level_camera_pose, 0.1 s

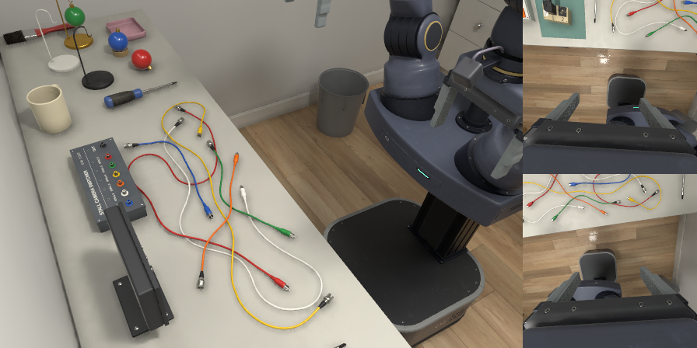R 99 375 825, 0 100 0, -45 0 89, 110. L 315 401 462, 0 100 0, -45 0 89, 110. Base. Camera 1521, 3 72 70, 100 -4 0
R525594456500600500455500589110 L579600365500600500455500589110 B500500500

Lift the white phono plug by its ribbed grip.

R525593456 L579600366 B503500500
